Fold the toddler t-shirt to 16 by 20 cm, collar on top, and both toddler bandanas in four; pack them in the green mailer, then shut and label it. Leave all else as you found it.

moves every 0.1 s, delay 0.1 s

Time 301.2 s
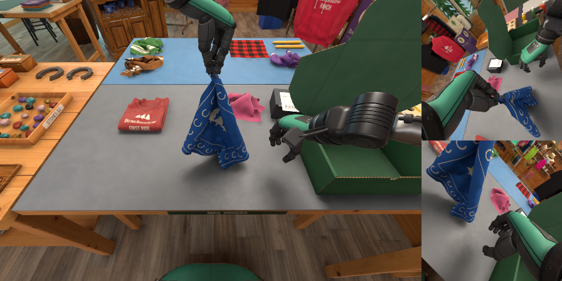C549 R550589321500600500474500597040t515519625i521574625m504574625r487575622l472576609e628535251 L504540343500600500416500445000t514464626i525453625m503450626r487453622l473451609e411509289 E500543

L486471497500496500500
L486473496500496500500
L486473496500496500500
L486476497500496500500
L487477497500497500500
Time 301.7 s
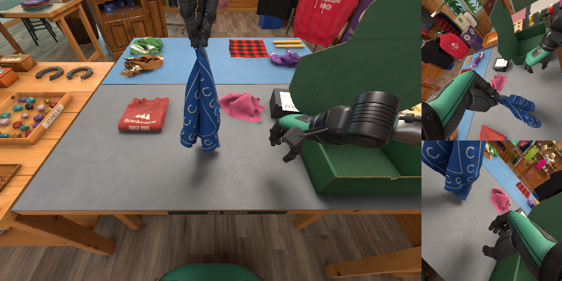C549 R550589321500600500474500597040t515519625i521574625m504574625r487575622l472576609e628535251 L497527341500600500420500440000t514464626i525453625m503450626r487453622l473451609e408503285 E500543

L488480497500497500500
L489482497499497501500
L490483498
L492486498500498500500e497494495
L495492498e497494495
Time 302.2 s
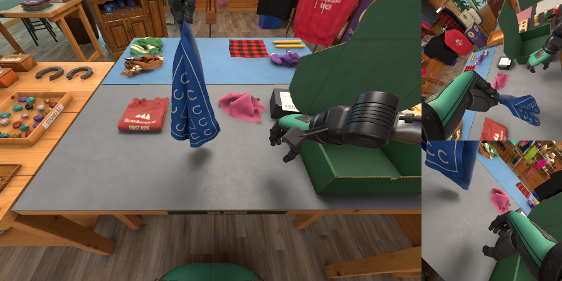C549 R550589321500600500474500597040t515519625i521574625m504574625r487575622l472576609e628535251 L491517340500600500423500436000t514464626i525453625m503450626r487453622l473451609e407501282 E500543

hold
hold
hold
hold
hold
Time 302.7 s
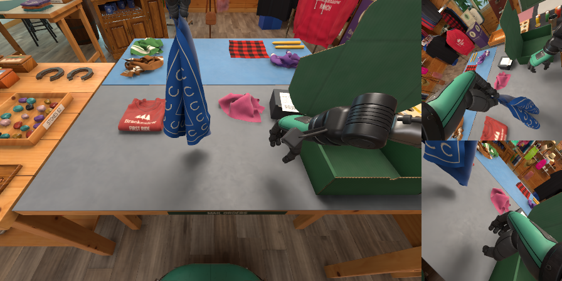C549 R550589321500600500474500597040t515519625i521574625m504574625r487575622l472576609e628535251 L491517340500600500424500435000t514464626i525453625m503450626r487453622l473451609e406500282 E500543

hold
hold
hold
hold
hold
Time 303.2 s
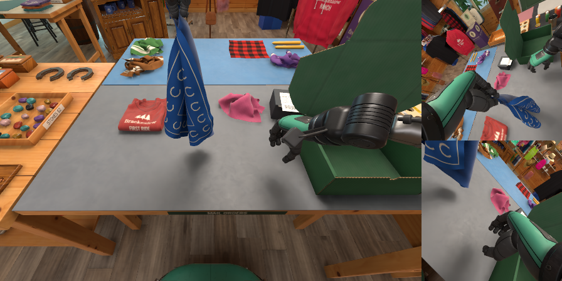C549 R550589321500600500474500597040t515519625i521574625m504574625r487575622l472576609e628535251 L491517340500600500424500435000t514464626i525453625m503450626r487453622l473451609e406500282 E500543

hold
hold
hold
hold
hold
